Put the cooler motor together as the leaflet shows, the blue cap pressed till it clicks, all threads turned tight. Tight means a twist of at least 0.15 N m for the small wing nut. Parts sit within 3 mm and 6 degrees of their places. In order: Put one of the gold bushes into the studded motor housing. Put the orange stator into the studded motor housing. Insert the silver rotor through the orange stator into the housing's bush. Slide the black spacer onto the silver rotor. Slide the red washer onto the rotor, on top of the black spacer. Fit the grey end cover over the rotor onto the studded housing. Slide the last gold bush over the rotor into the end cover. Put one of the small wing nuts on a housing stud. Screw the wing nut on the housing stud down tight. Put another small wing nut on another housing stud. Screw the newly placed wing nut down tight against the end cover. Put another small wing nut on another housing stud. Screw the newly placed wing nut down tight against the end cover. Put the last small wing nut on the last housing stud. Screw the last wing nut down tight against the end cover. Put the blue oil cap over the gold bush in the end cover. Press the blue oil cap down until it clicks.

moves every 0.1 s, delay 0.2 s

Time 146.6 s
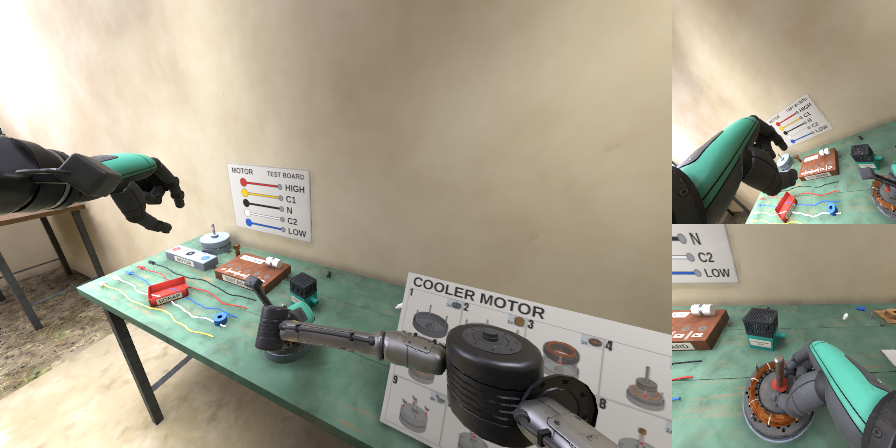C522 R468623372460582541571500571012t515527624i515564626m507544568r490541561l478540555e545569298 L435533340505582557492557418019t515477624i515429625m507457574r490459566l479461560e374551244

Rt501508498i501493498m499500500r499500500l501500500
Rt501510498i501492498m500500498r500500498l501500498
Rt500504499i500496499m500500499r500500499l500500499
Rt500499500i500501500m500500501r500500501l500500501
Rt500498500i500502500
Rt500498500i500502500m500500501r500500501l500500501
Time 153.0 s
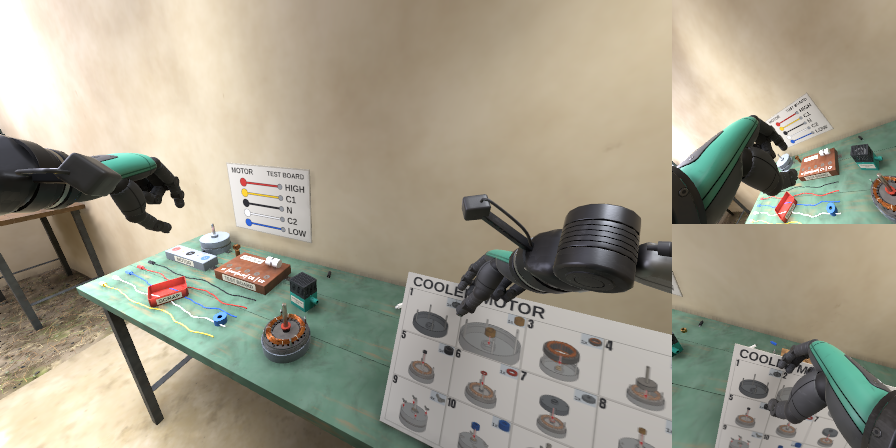C522 R558570333471593524555496583048t515515624i524578625m506578625r490540566l479539560e624544250 L435533340505582557492557418019t515477624i515429625m507457574r490459566l479461560e374551244

R550481481498496496500
R550482481498496497500
R550482480498497497500e497505462
R550482480498497496500
R550482481497497496500
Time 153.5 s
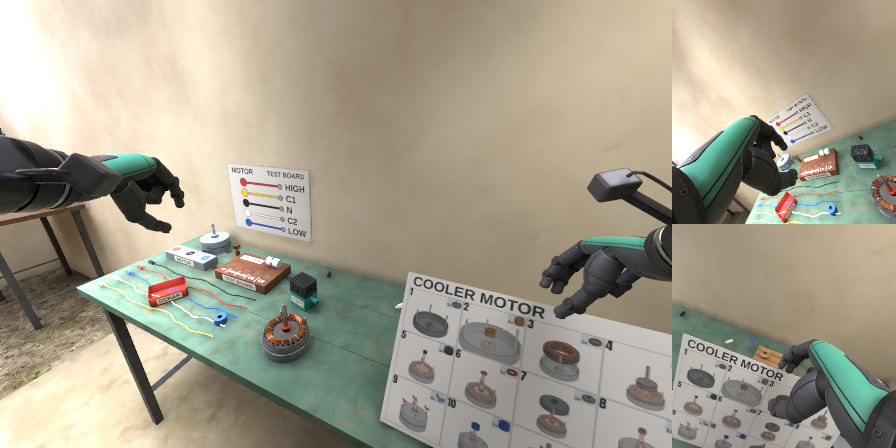C522 R586560322476595519550496587048t515515624i524578625m506578625r490540566l479539560e626542222 L435533340505582557492557418019t515477624i515429625m507457574r490459566l479461560e374551244

R550482481497497496500
R549482481498496496500
R549482480498496496500e497506489
R549483481498497496500
R548487482498497496500
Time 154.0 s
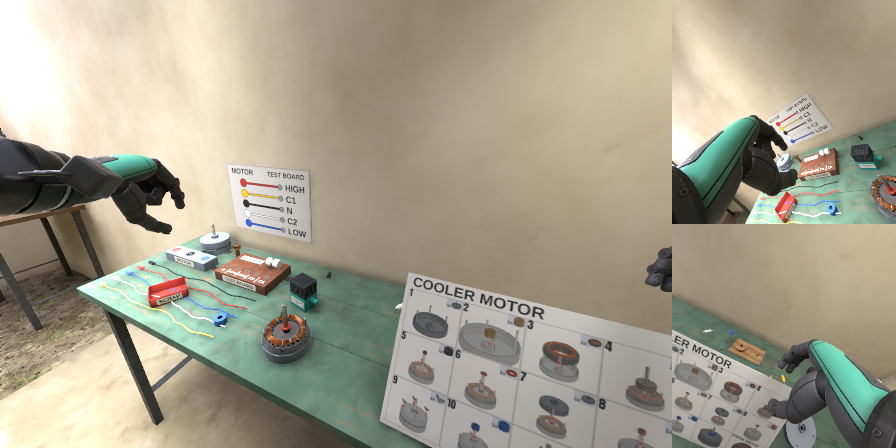C522 R613551311481597513544496590048t515515624i524578625m506578625r490540566l479539560e624545208 L435533340505582557492557418019t515477624i515429625m507457574r490459566l479461560e374551244

R540501485498497496500
R531518488498497496500
R522536493498497496500
R516548496498497496500
R512554497498497496500e492508482
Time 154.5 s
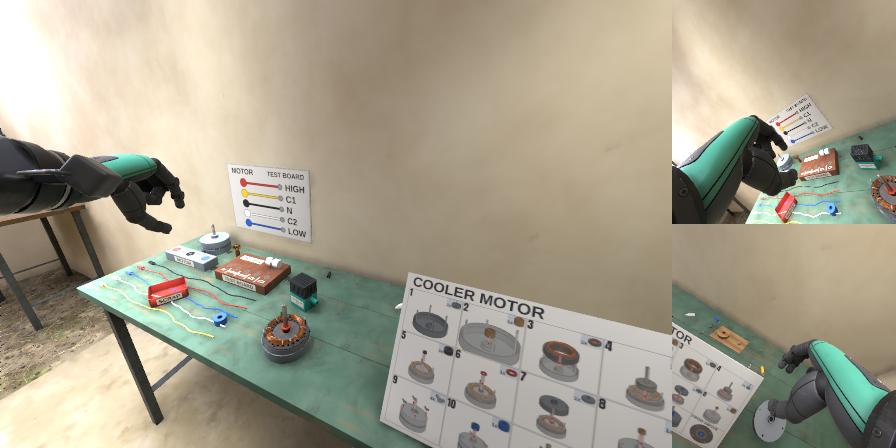C522 R635552302487599509538497592048t515515624i524578625m506578625r490540566l479539560e622547203 L435533340505582557492557418019t515477624i515429625m507457574r490459566l479461560e374551244

R512555497498497496500e493508486
R512555497498497496500e494505488
R512555496498497496500e495505491
R514553496498497496500e497504495
R518550494498497497500e498505497
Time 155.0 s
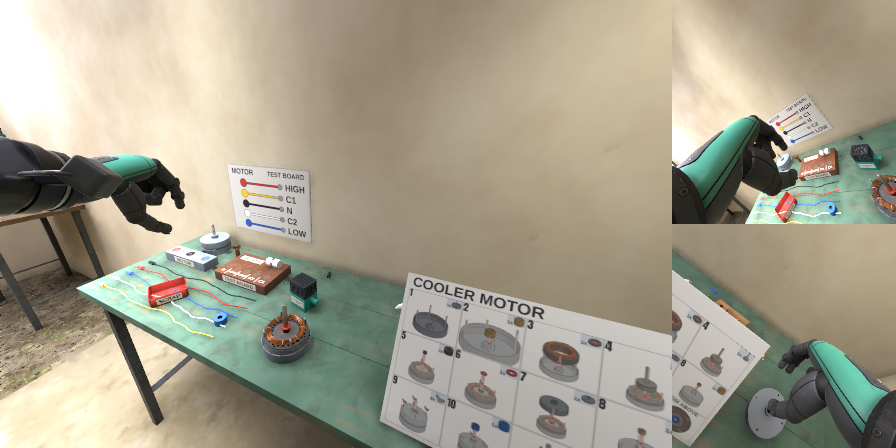C522 R642582300493600504532499595048t515515624i524578625m506578625r490540566l479539560e618550195 L435533340505582557492557418019t515477624i515429625m507457574r490459566l479461560e374551244

R525543492499497497500
R528535490499497497500
R524524491499498497500
R516514494
R508506497
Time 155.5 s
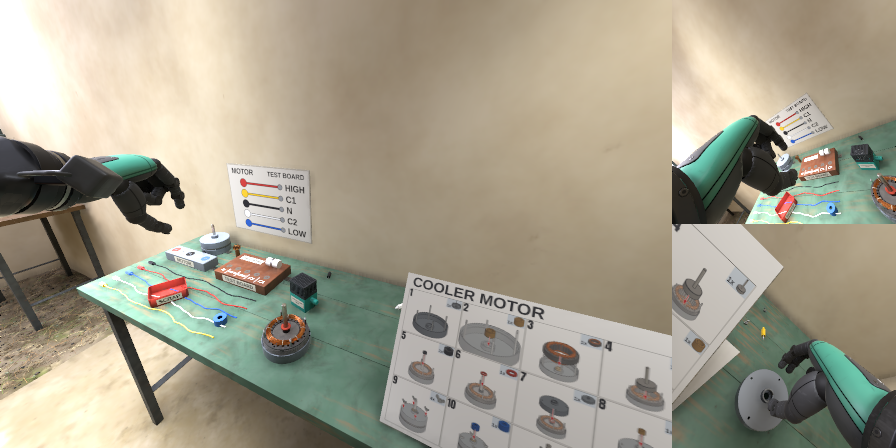C522 R654605296498600500527500596048t515515624i524578625m506578625r490540567l479539560e617552194 L435533340505582557492557418019t515477624i515429625m507457574r490459566l479461560e374551244

R502502499500500499500
R500500500
hold
hold
hold
R500503500
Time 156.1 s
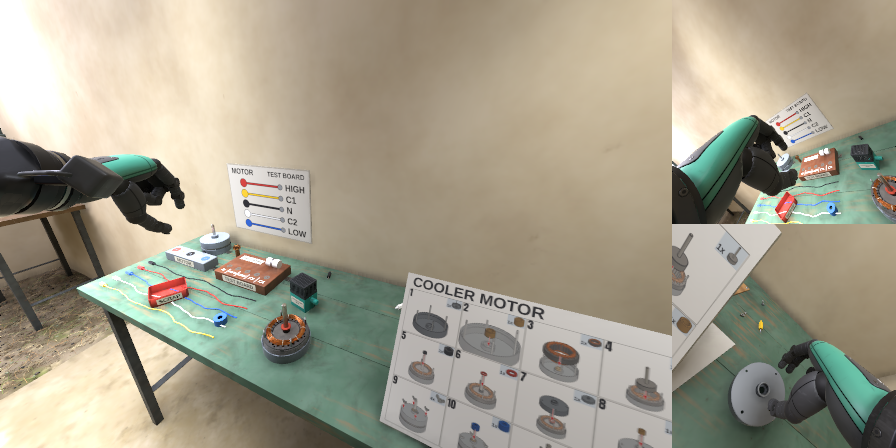C522 R657608295500600500526500597048t515515624i524578625m506578625r490540566l479539560e618553194 L435533340505582557492557418019t515477624i515429625m507457574r490459566l479461560e374551244

R501508501
R503515503
R504521505
R504526504e503508507
R503527503500499500500
R501526502
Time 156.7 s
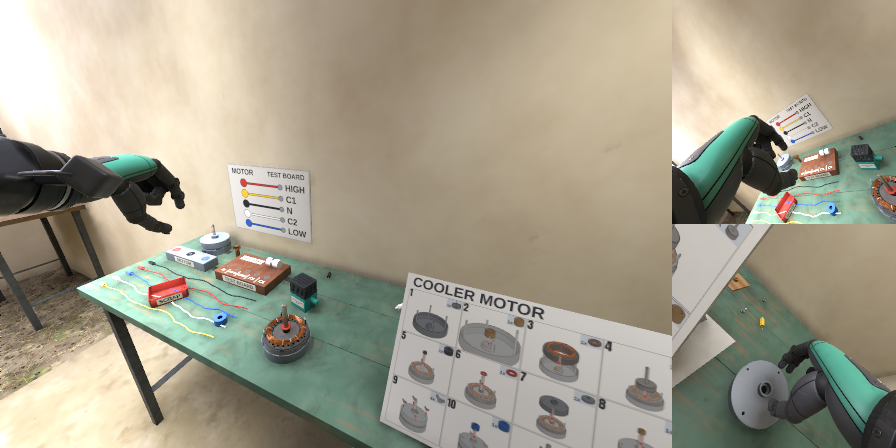C522 R658614296500600500526500597048t515515624i524578625m506578625r490540566l479539560e619553196 L435533340505582557492557418019t515477624i515429625m507457574r490459566l479461560e374551244

R500523501
R500518500
R501513499
R500509500
R500505500
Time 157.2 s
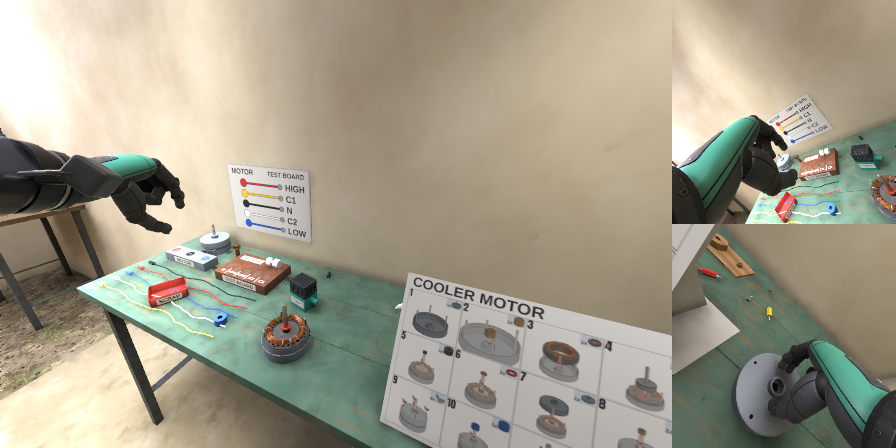C522 R659627296500600500525500597048t515515624i524578625m506578625r490540566l479539560e620556200 L435533340505582557492557418019t515477624i515429625m507457574r490459566l479461560e374551244

hold
R500501500t500501500
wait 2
R500500500
R500499499t500503500i500497500m500497500
Rt500509500i500491500m500492500
R500499500t500512500i500488500m500488500
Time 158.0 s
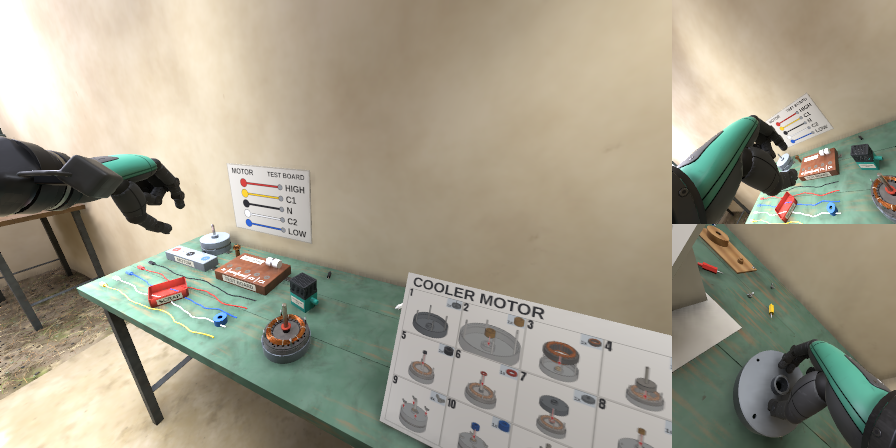C522 R659629297500600500525500597048t515515624i524578625m506578625r490540566l479539560e620556200 L435533340505582557492557418019t515477624i515429625m507457574r490459566l479461560e374551244

Rt500511500i500487500m500488500
Rt500510500i500494500m500495500
Rt500499500
Rt501507497i499497498m500496498r500500498l500500499
Rt502516495i499492498m500492497r500500497l501500497
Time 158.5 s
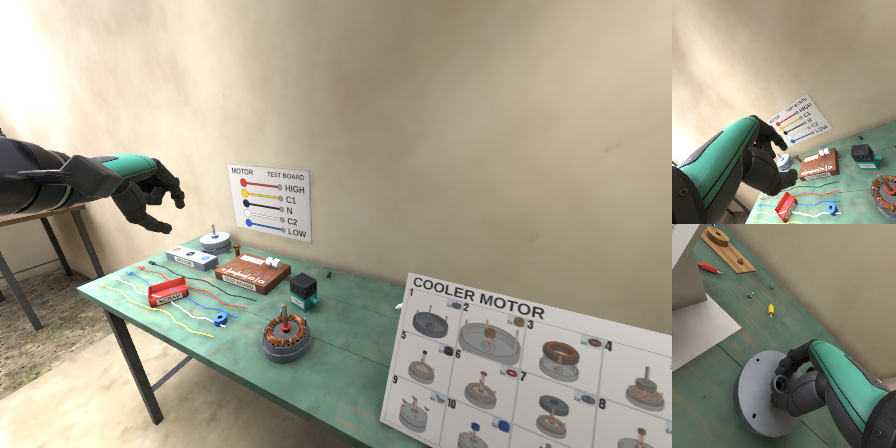C522 R659629296500600500525500597025t515526625i524564626m506567626r490540566l479539560e620556200 L435533340505582557492557418019t515477624i515429625m507457574r490459566l479461560e374551244

Ri499493498r500500497
Rt501515496i499493498m500492497r500500497l501501497
Rr500500497l501500497
Rm499492497r500500497l500500498
Rr500500497l500500498
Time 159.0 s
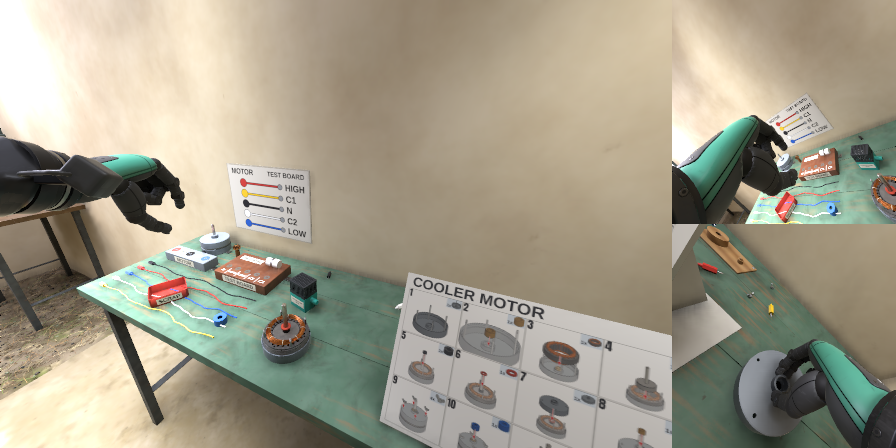C522 R659629296500600500525500597022t515527624i524563625m507566625r490540563l479540556e620556200 L435533340505582557492557418019t515477624i515429625m507457574r490459566l479461560e374551244

hold
R500498500r500501497l500501498
R500496500
R500491500
R500486500r500501498l500501498
R499479499
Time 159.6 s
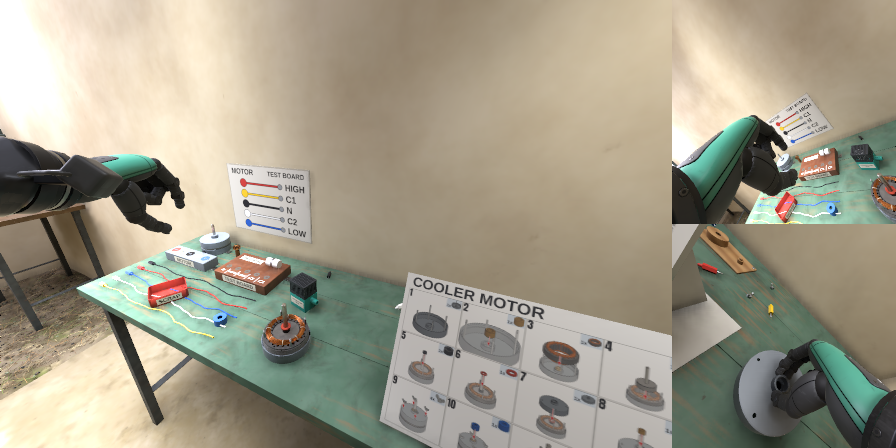C522 R659629296500600500525500597022t515527624i524563625m506566625r490541558l479540553e620556200 L435533340505582557492557418019t515477624i515429625m507457574r490459566l479461560e374551244

R496472499500499500500t501516496i499493498m500491497r499501499
R491466498500497500500t501518495i499492498m500490497r499502499e496497491
R486462498500494500500t501521494i498491497m500489496e495499490
R486457496500490500500t501521493i498490497e495499491
R489453494500488500500e497498494
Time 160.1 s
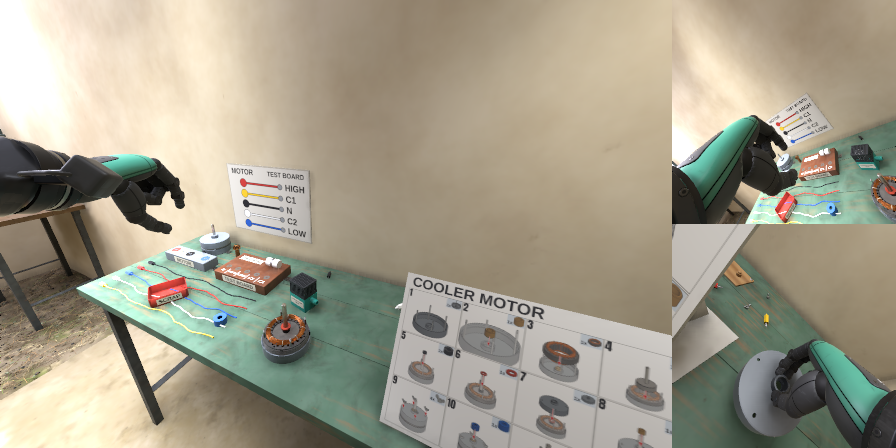C522 R657617296500600500523500597022t515527624i524563625m506566625r490542556l478541551e619554197 L435533340505582557492557418019t515477624i515429625m507457574r490459566l479461560e374551244

R496450491500487500500e498498497
R502448490500486501500e502499504
R506447489499486501500
R505445491500486500500
R500448493500486500500
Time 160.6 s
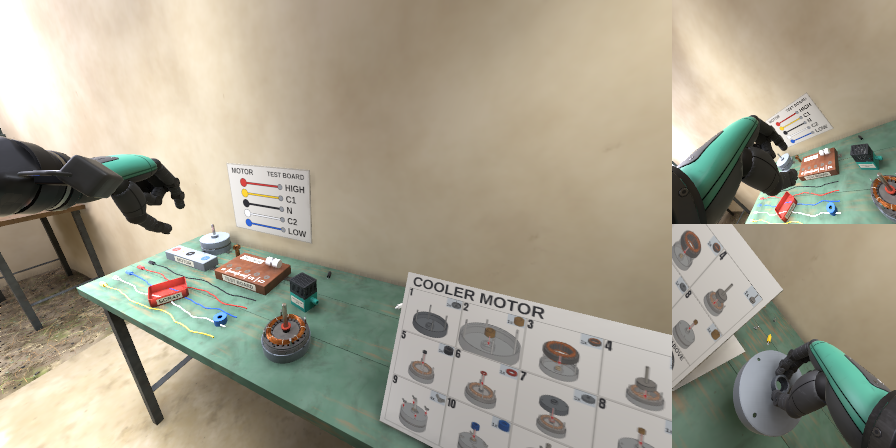C522 R654592292500600500502500600022t515528624i524563625m506566625r490543556l478541551e617553194 L435533340505582557492557418019t515477624i515429625m507457574r490459566l479461560e374551244

R492449496500486500500
R483450501500487500500
R476452505500487500500
R472453507499486501500t501520494i499491497e509494525
R472454507499486501500
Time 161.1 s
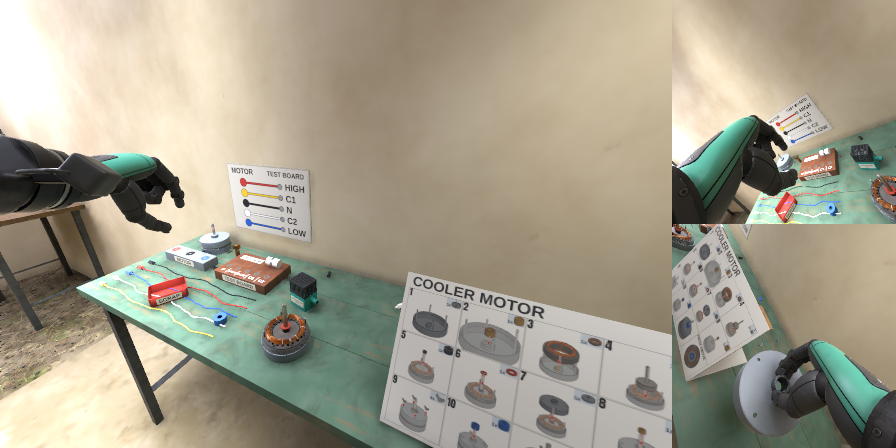C522 R651564290501600500478500597021t515528624i524563625m506566625r490543556l478541551e621549201 L435533340505582557492557418019t515477624i515429625m507457574r490459566l479461560e374551244

R473455507500487500500
R475460506500489500500
R481470504500492500500
R488481503500494500500t501519494
R495490501
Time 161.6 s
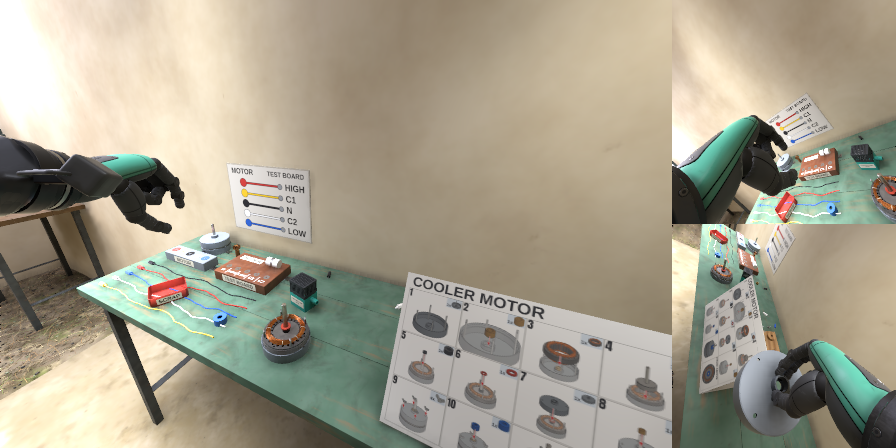C522 R637540293500600500455500589022t515528624i524562625m506566625r490543556l478541551e625545214 L435533340505582557492557418019t515477624i515429625m507457574r490459566l479461560e374551244

hold
hold
hold
hold
B504505495
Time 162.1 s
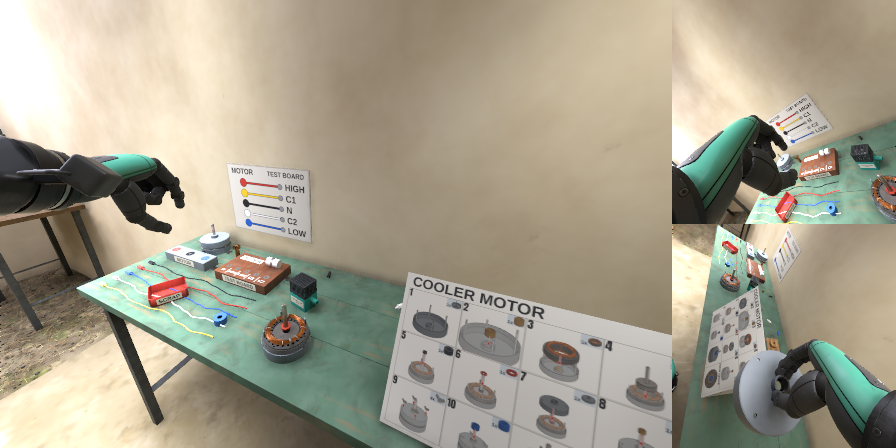C522 R634535294500600500450500587022t515528624i524562625m506566625r490543556l478541551e626544219 L435533340505582557492557418019t515477624i515429625m507457574r490459566l479461560e374551244

B510512486
B518521475
B524529466
B531536457
B536541450
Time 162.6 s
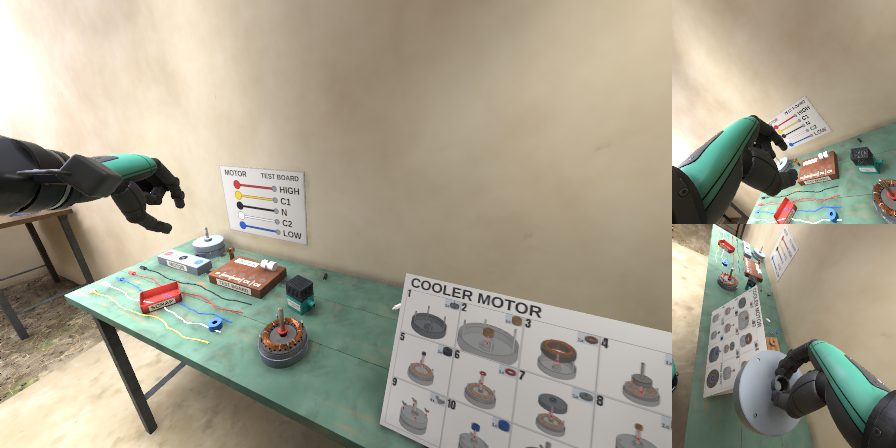C522 R634536294500600500450500587022t515528624i524562625m506566625r490543556l478541551e625544220 L434532340505582557492558419019t515477624i515429625m507457574r490459566l479461560e373551245

B540545445
B543547441
B545549439
B545549439
B543548442
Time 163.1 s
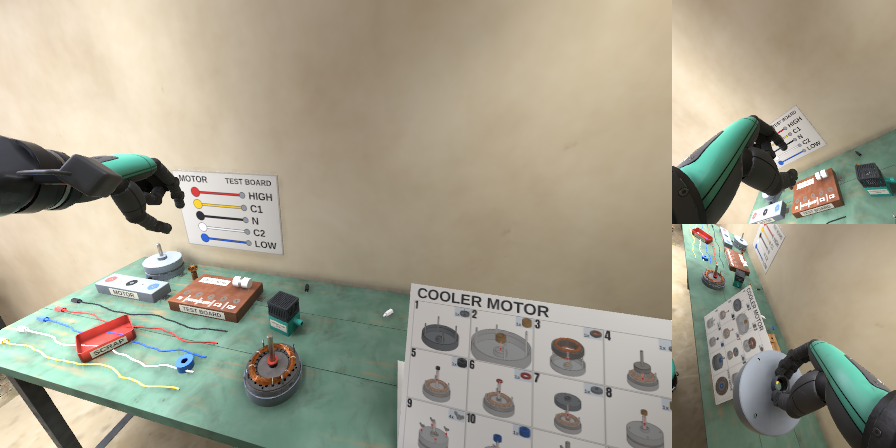C522 R634535294500600500450500587022t515528624i524562625m506566625r490543556l478541551e626544219 L435533340505582557492557418019t515477624i515429625m507457574r490459566l479461560e374551245

B540545445
B536540450
B531534457
B524528466
B517521475
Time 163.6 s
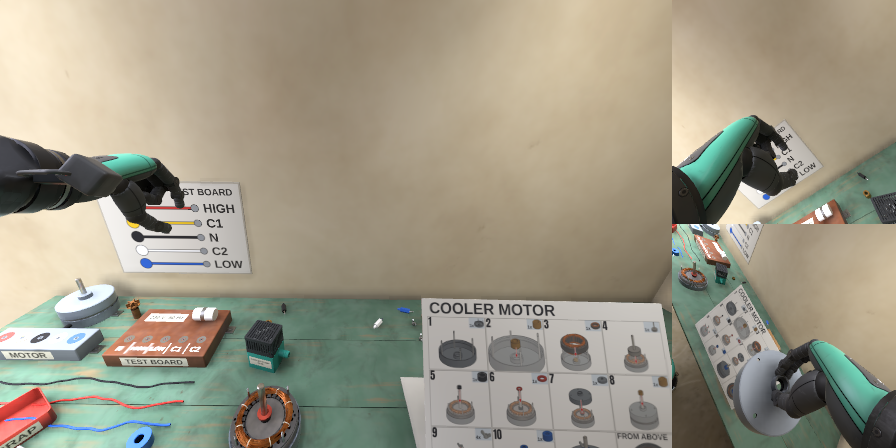C522 R634535294501600500450500587022t515528624i524562625m506566625r490543556l478541551e627544219 L435533340505582557492557418019t515477624i515429625m507457574r490459566l479461560e375551244

B510513485
hold
hold
hold
hold
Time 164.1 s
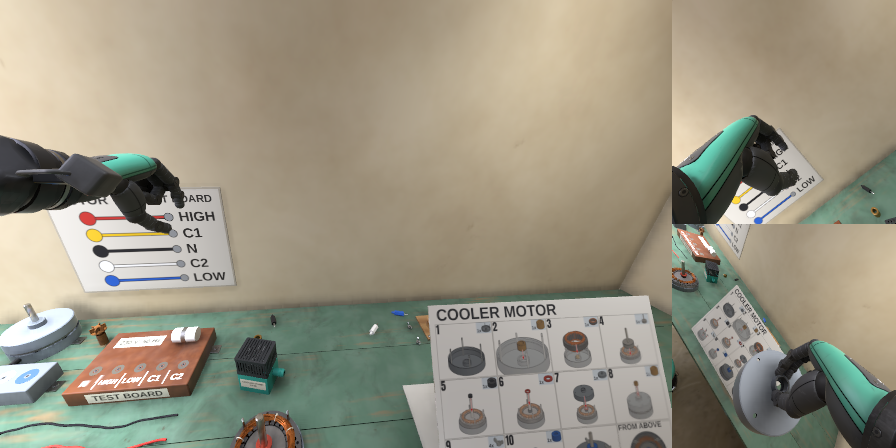C522 R634535294501600500450501587022t515528624i524562625m506566625r490543556l478541551e627544218 L435533340505582557492557418019t515477624i515429625m507457574r490459566l479461560e375551243

hold
hold
hold
R500499499i498492498m500488495
hold
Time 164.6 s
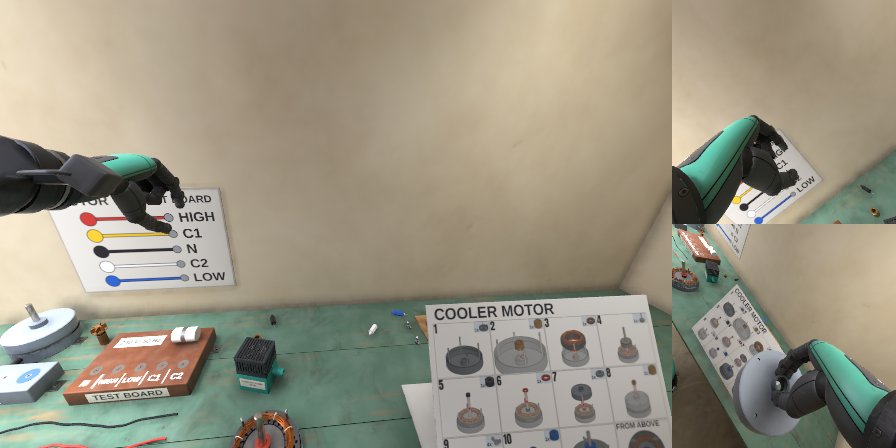C522 R634535294500600500450500587022t515528624i524562625m506566625r490543556l478541551e626544219 L435533340505582557492557418019t515477624i515429625m507457574r490459566l479461560e374551244

hold
R491500501500499500500
R481501502500498500500
R468503503500496500500t501518495
R455506504500494500500
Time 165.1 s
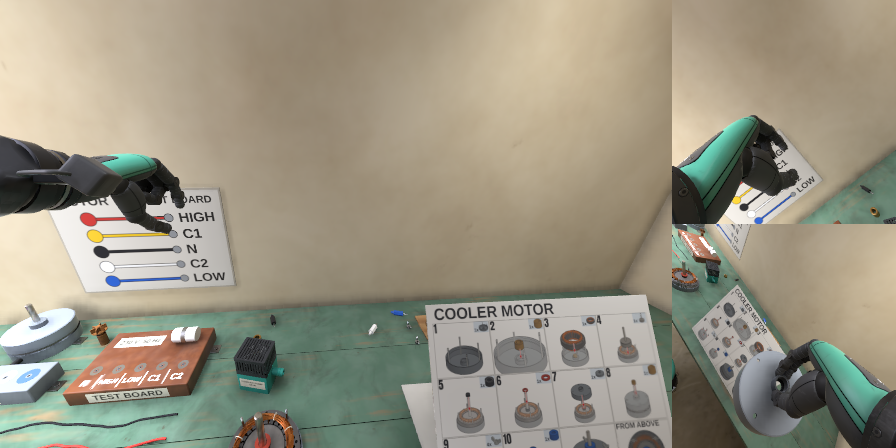C522 R633536294500600500450500587022t515527624i524563625m507566625r490543556l478541551e626544218 L435533340505582557492557418019t515477624i515429625m507457574r490459566l479461560e374551244

R448507505500493500500t501517495m499489495
R445507506500493500500i499493498
R444508506500493501500
R443508506500493501500t501518495
R444508506500493501500e502501513
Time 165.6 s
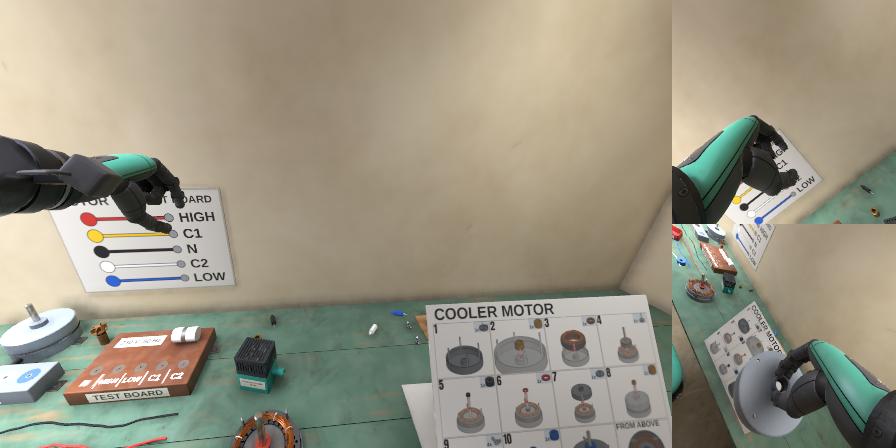C522 R609539297501600500441501581022t515527624i524562625m506565625r490543556l478541551e625544216 L435533340505582557492557418019t515477624i515429625m507457574r490459566l479461560e374551244

R444507506500493500500
R444507506500493500500
R444507506500493501500
R444508506501493501500
R444508506501493501500
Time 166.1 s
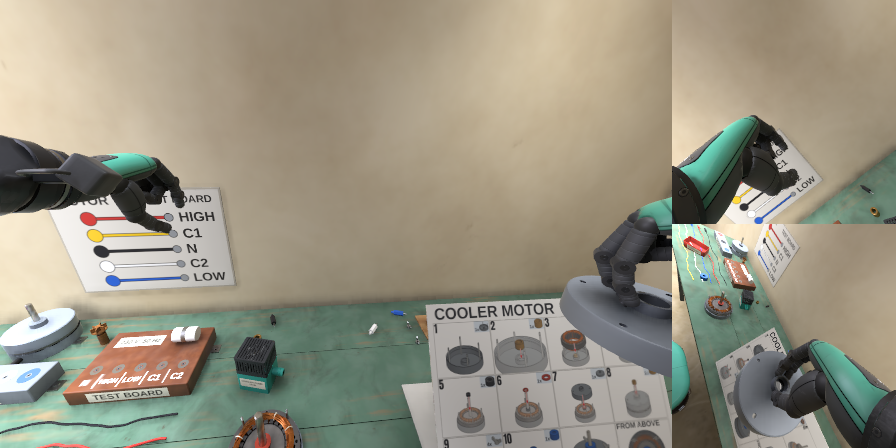C522 R579544300501600499431501572022t515527624i524562625m506565625r490543556l478541551e626543223 L435533340505582557492557418019t515477624i515429625m507457574r490459566l479461560e374551244

R444508506500493501500
R444507506500493501500
R444507506500493500500
R444507507501493500500e485495550
R445509507501493501500e481494548
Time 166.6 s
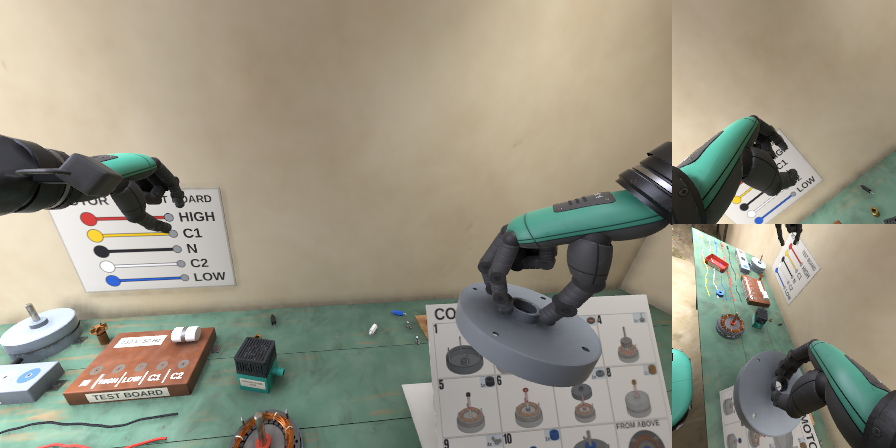C522 R549549304500600499422501563022t515527624i524562625m506565625r490543556l478541551e625541243 L435533340505582557492557418019t515477624i515429625m507457574r490459566l479461560e374551244

R446512507500493501500e479496545
R450518510500493501500e475500543
R453523514501493501500e474502538
R455529516501493500500
R457531516501493500500
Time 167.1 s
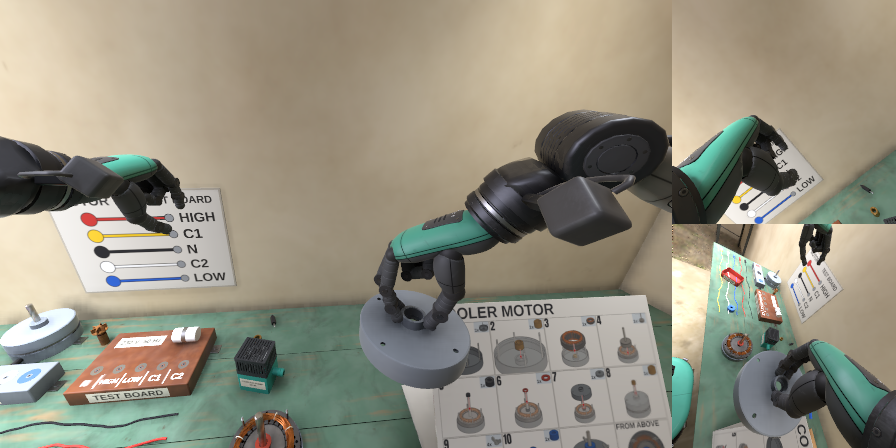C522 R520556308500600499414501552022t515527624i524562625m506565625r490543556l478541551e615539269 L435533340505582557492557418019t515477624i515429625m507457574r490459566l479461560e374551244

R458533516500493501500
R458533517501493501500
R458533517501493501500
R458533517501493500500e465512523
R459532517501494500500e465511520
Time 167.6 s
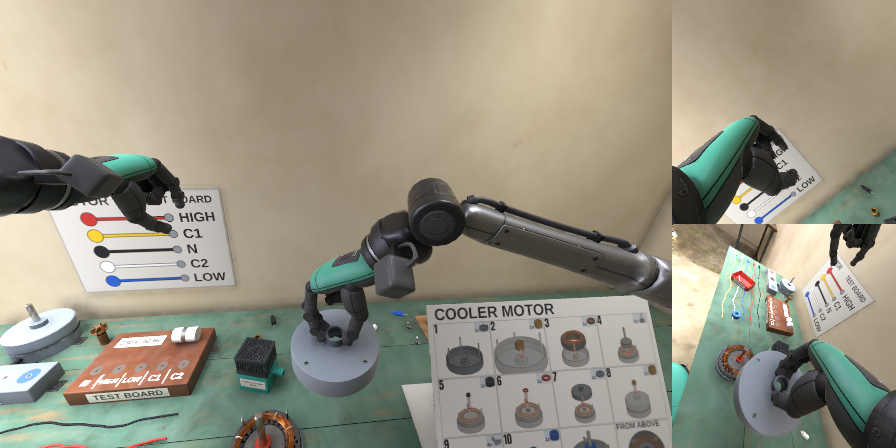C522 R496573316500600499408501539022t515527624i524562625m506565625r490543556l478541551e599544287 L435533340505582557492557418019t515477624i515429625m507457574r490459566l479461560e374551244

R462529516501494501500e467512516
R472522512501496501500
R483514508501497500500
R493506504
hold
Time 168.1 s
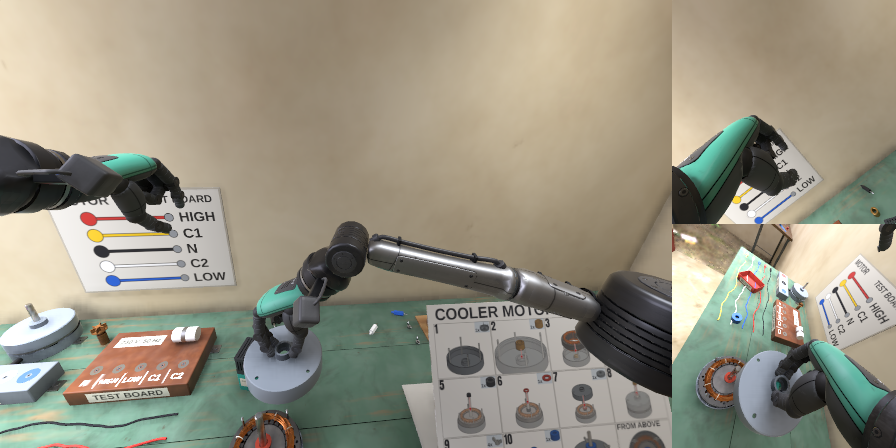C522 R476589324500600499404500528022t515527624i524562625m506565625r490543556l478541551e581550297 L435533340505582557492557418019t515477624i515429625m507457574r490459566l479461560e374551244

hold
hold
R500499500
hold
R499499498
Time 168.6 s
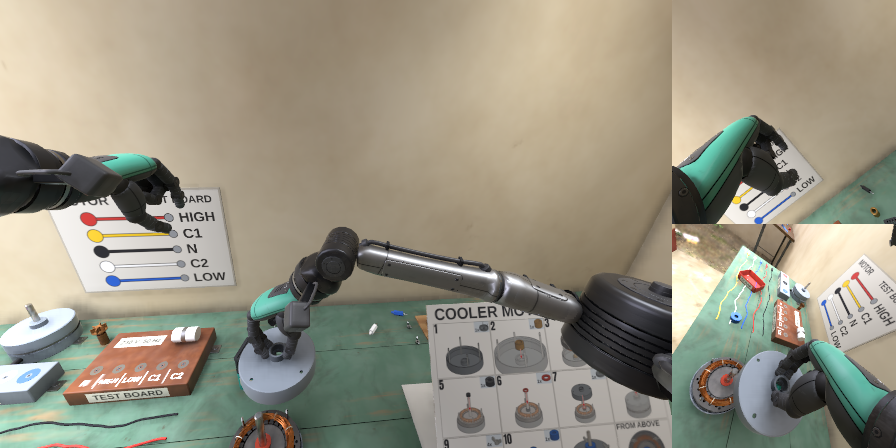C522 R474591325500600500404500527022t515527624i524562625m506565625r490543556l478541551e579551298 L435533340505582557492557418019t515477624i515429625m507457574r490459566l479461560e374551244

R499499495
R497501489
R496502482500500501500
R494503477499499501500
R493504475
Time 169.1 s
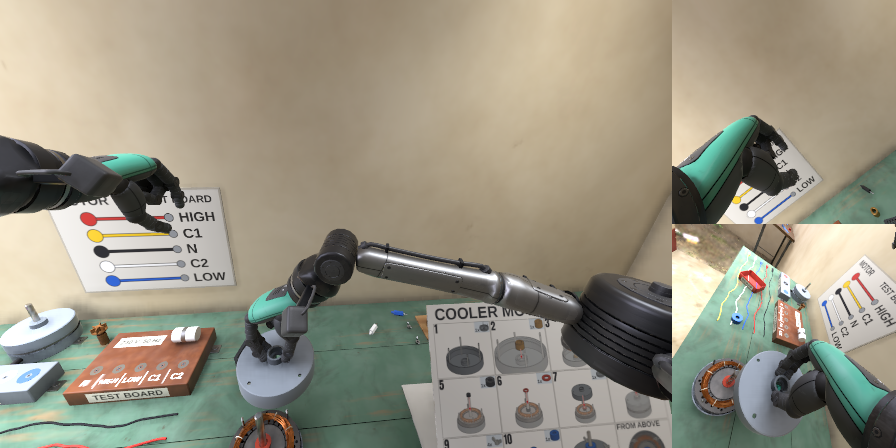C522 R473591323500600500404500527022t515527624i524562625m506565625r490543556l478541551e579551298 L435533340505582557492557418019t515477624i515429625m507457574r490459566l479461560e374551244

R493506476
R494509479
R496513485e499503500
R498517492e499504500
R500516497500499500500
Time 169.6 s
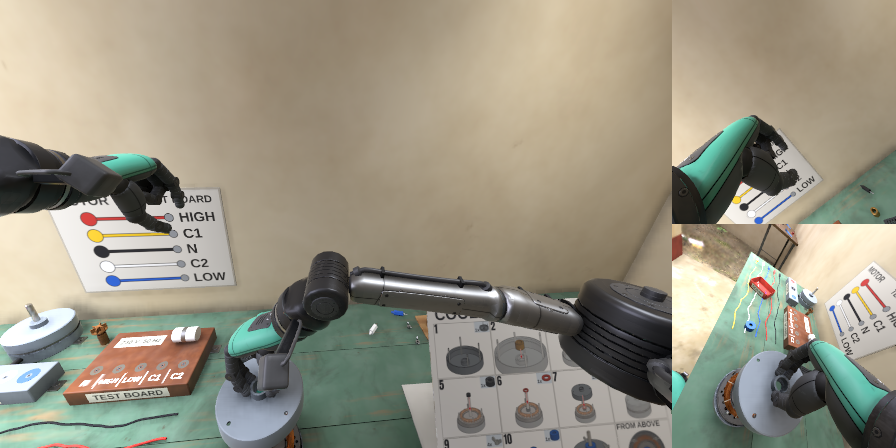C522 R470595311499600499404500526022t515527624i524562625m506565625r490543556l478541551e578553298 L435533340505582557492557418019t515477624i515429625m507457574r490459566l479461560e374551244

R500513499
R500509500
R500506500
R500504500
R500502500
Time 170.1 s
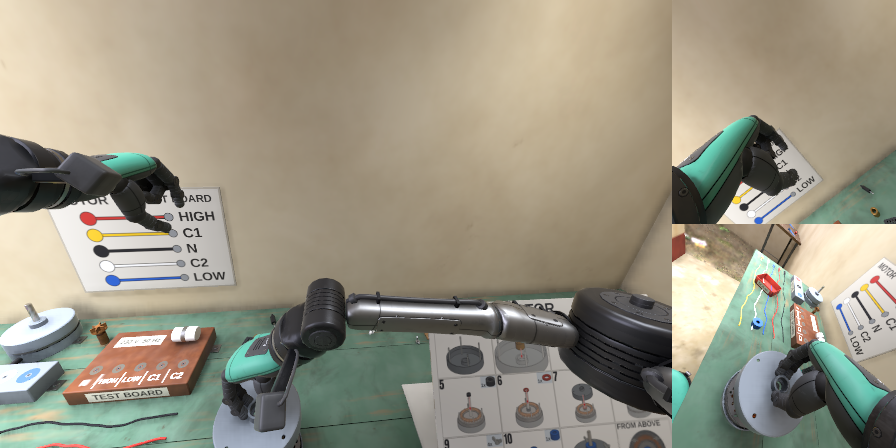C522 R469603308499600499403500525022t515527624i524562625m506565625r490543556l478541551e578556297 L435533340505582557492557418019t515477624i515429625m507457574r490459566l479461560e374551244

hold
hold
R500503499
R500506499
R501512500
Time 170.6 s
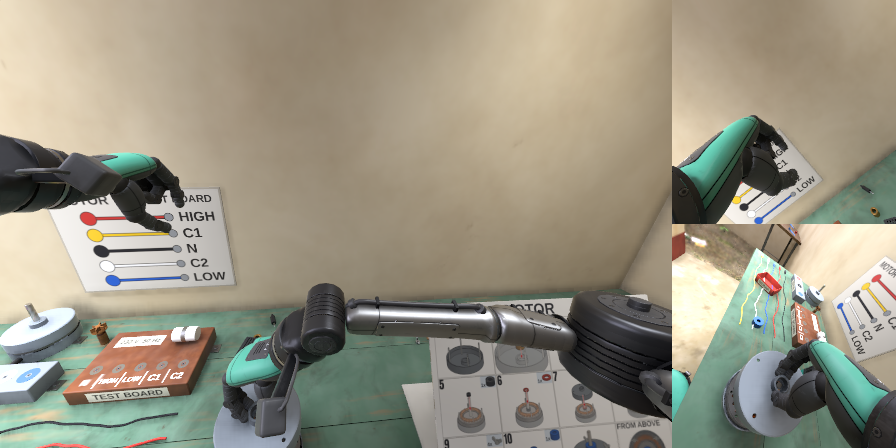C522 R469604308499600499403499525022t515527624i524562625m506565625r490543556l478541551e578557297 L435533340505582557492557418019t515477624i515429625m507457574r490459566l479461560e374551244

R501517501
R500520500
R500520500
R500518500
R500513500
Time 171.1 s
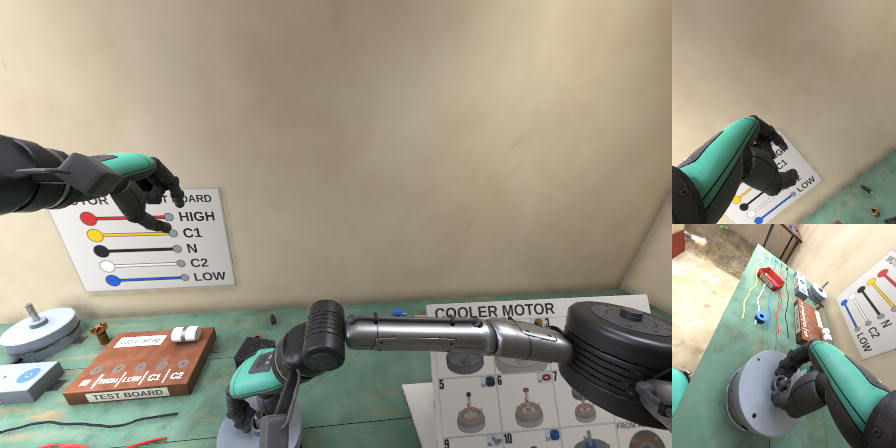C522 R469612308499600499403499525022t515527624i524562625m506565625r490543556l478541551e578561296 L435533340505582557492557418019t515477624i515429625m507457574r490459566l479461560e374551244

R500509500
R500507500
R501508500
Rt500519494i498492497
R501509500
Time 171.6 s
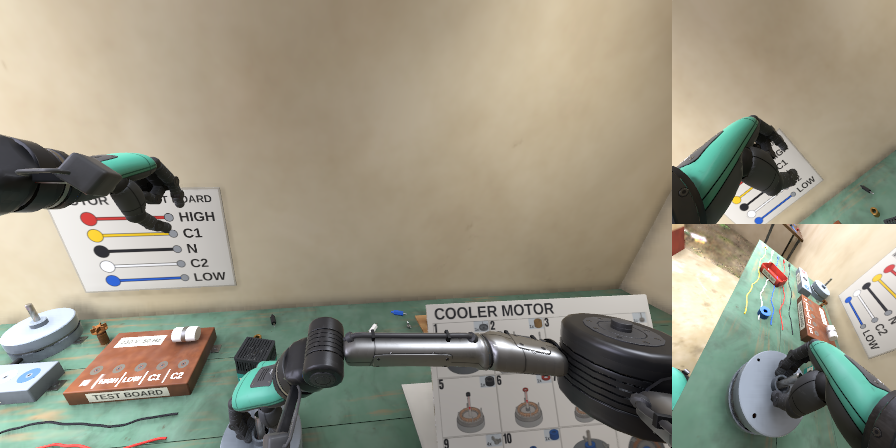C522 R469618309499600500403499525022t515527624i524562625m506565625r490543556l478541551e577564296 L435533340505582557492557418019t515477624i515429625m507457574r490459566l479461560e374551244

Rt501521494i498491497m500488495
Rt502522494m500490497
Ri499491497
R501508500t502522493m499490496
R501505500
R501502500
R501501501
hold
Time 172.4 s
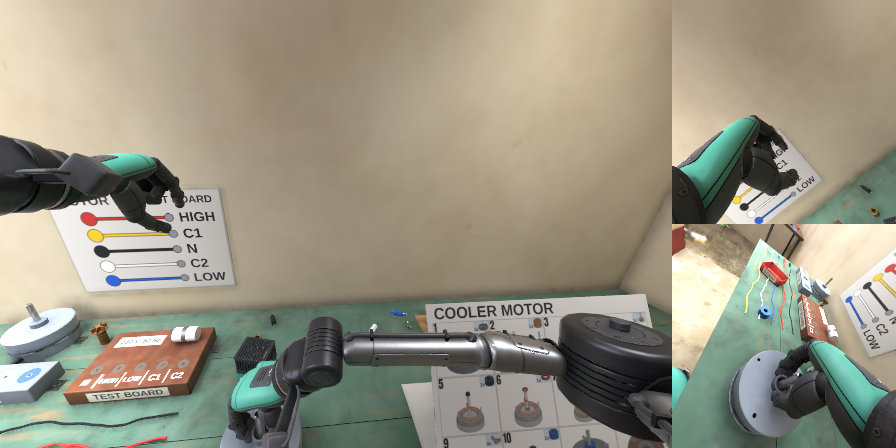C522 R469618309499600499403500525021t515527624i524562625m506565625r490543556l478541551e577564296 L435533340505582557492557418019t515477624i515429625m507457574r490459566l479461560e374551244

R500501500500498500500
R500501500500497500500e499496501
R500501499500501500500
R501501499500505500500
R501501499500505500500
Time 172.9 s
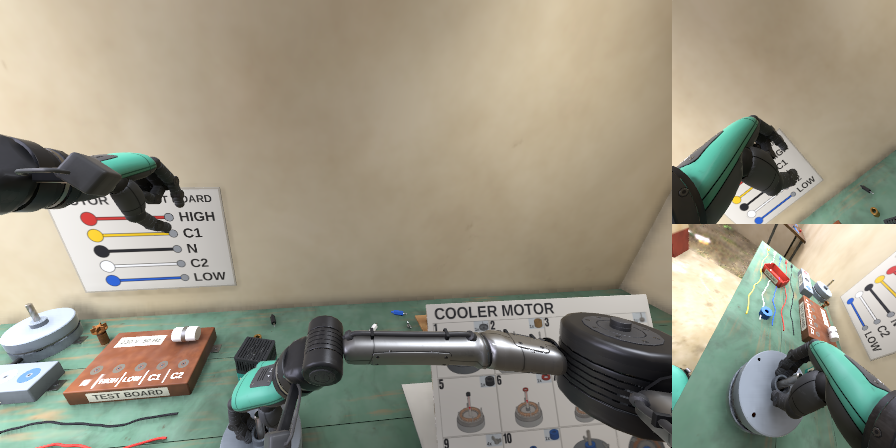C522 R469618308499600499403499523021t516527624i524562625m506565625r490543556l478541551e577563296 L435533340505582557492557418019t515477624i515429625m507457574r490459566l479461560e374551244

R502501500500502500500
R502501501499497500500
R501501502499494500500
R500499502500497500500
R499498502501502500500
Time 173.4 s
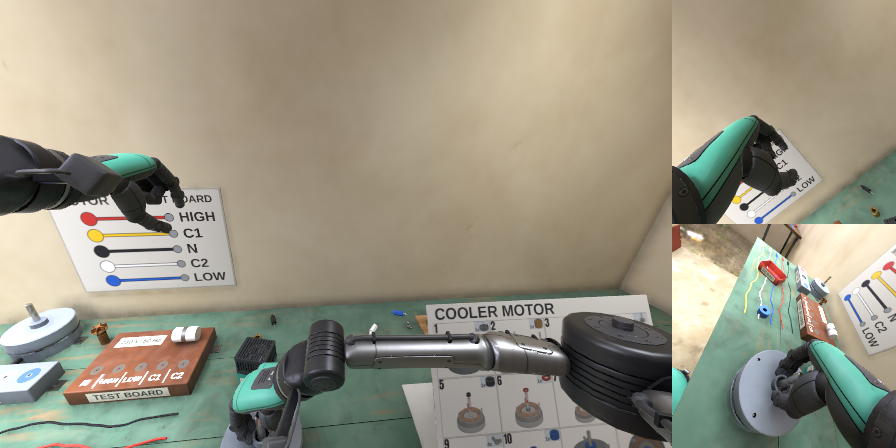C522 R470618308499600499403500526021t515528624i524562625m506566625r490543556l478541551e578563296 L435533340505582557492557418019t515477624i515429625m507457574r490459566l479461560e374551244

R499498501
R500498500
R500498500
Rt500521494i498489497m500489496
hold
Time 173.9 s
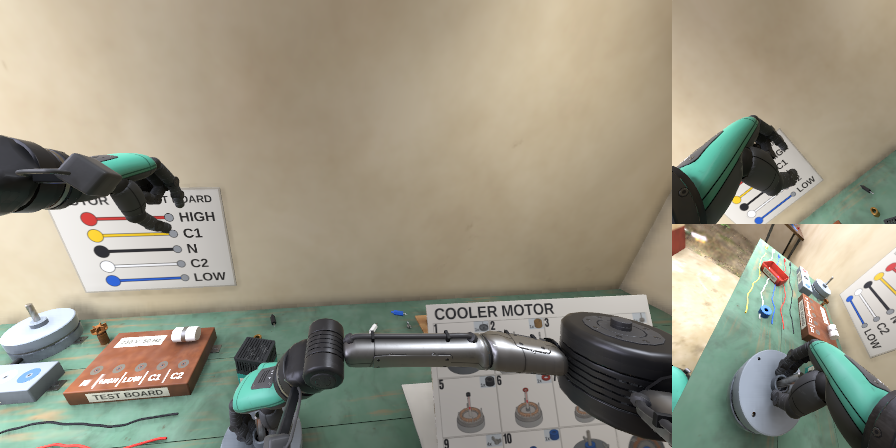C522 R469619308499600499403500525021t516528624i524563625m506566625r490543556l478541551e578563296 L435533340505582557492557418019t515477624i515429625m507457574r490459566l479461560e374551244

hold
R500500500
R500502500t500519494i498491497m499490496
R500504500
R500504501t500518495i498492497
hold
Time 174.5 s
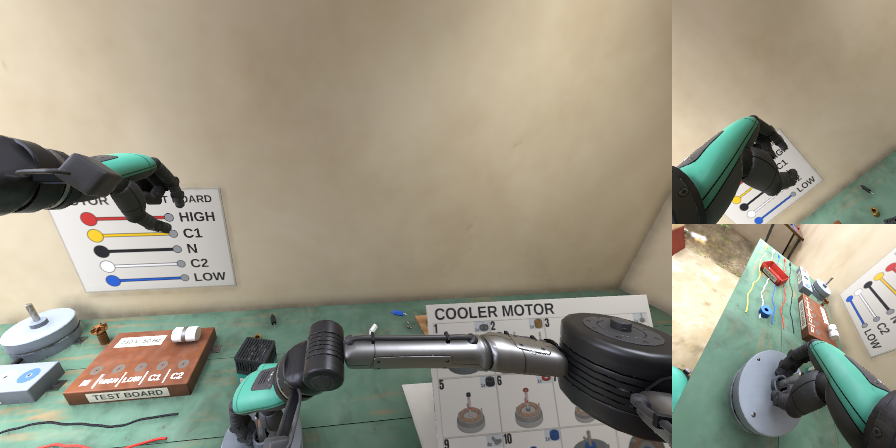C522 R469619308499600499403499525022t516527624i524562625m506565625r490543556l478541551e578563296 L435533340505582557492557418019t515477624i515429625m507457574r490459566l479461560e374551244

Rm500491497
Rt500519494i499491497
hold
R500501501t500515496i499493498m500493498
Rt500505499i499498499m500498499
Rt500499500i499501500m500501500
Rt500499500i500502500
Rt500499500i500502500m500502500
Rt499498500i500502500m500503500
Rt499495500i500507500m500506500r500499501l500499501
Rt499491500i500510500m500507500r500499502l501498503
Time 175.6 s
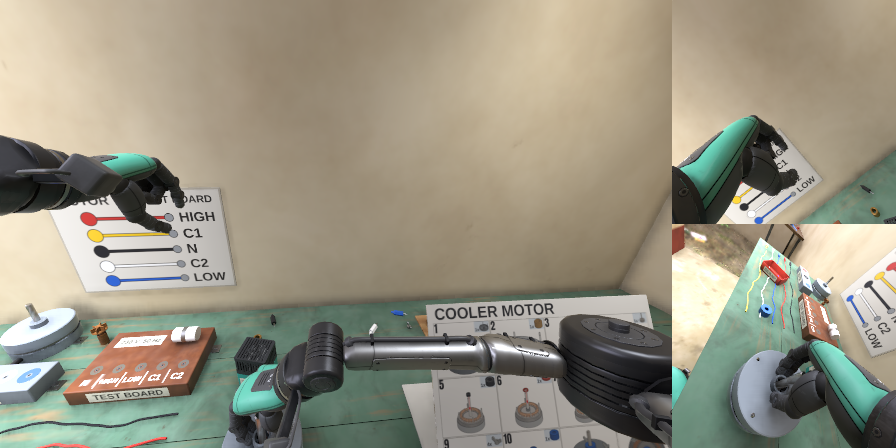C522 R469620308499600499403499525026t516524624i524564625m506566625r490543556l478541551e577564296 L435533340505582557492557418019t515477624i515429625m507457574r490459566l479461560e374551244

Rt499492500m500506500r500498506l501498505
Rt499494500r500499504
Rr500499507
Rl500500502
Rr500499503
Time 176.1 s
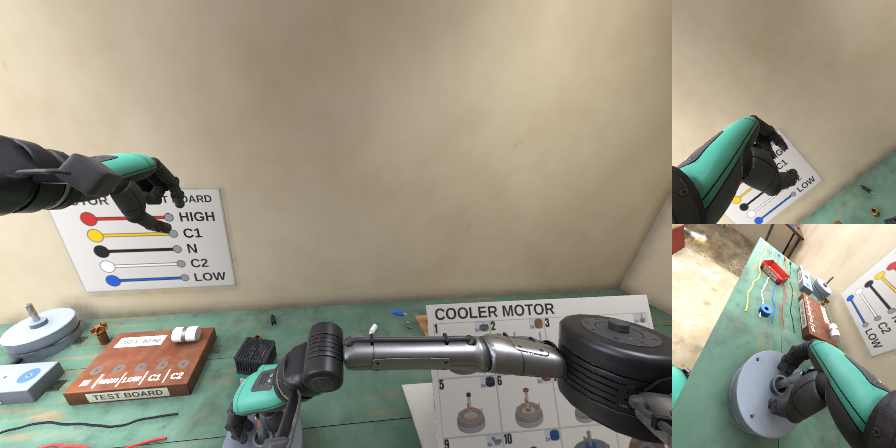C522 R469620308499600499403499525043t515516624i524575625m506575625r490541561l479539555e577564296 L435533340505582557492557418019t515477624i515429625m507457574r490459566l479461560e374551244

Rr500500502l500500502
Rt499500500r500500501
Rl501500502
Rt500501500
hold
R500498500t500501500
R500494500t500502500
R500484500
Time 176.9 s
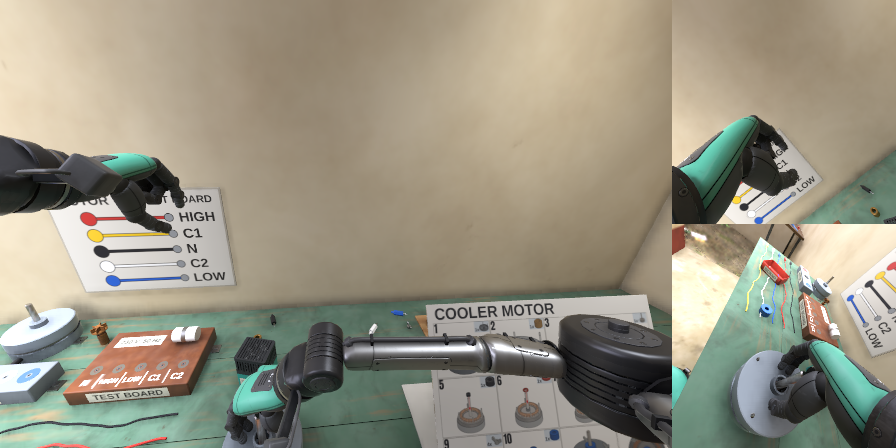C522 R469620308499600499403500525044t515516624i524575625m506575625r490540566l479539559e577564296 L435533340505582557492557418019t515477624i515429625m507457574r490459566l479461560e374551244

R500474499
R501465499e501482503
R500462499e501480504
R500469500e500484503
R500480500
